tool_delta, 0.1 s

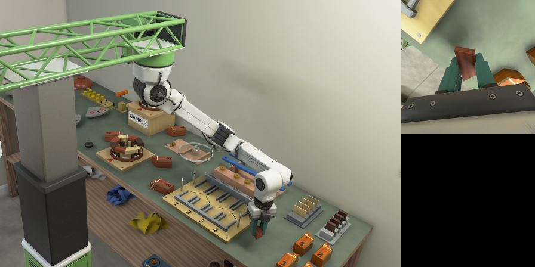R 315 1038 1194, 1 100 0, 97 0 26, 29. Base. Camera 1126, 5 48 88, 100 -10 0

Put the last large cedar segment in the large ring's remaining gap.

R530484465501501481491 B500500500
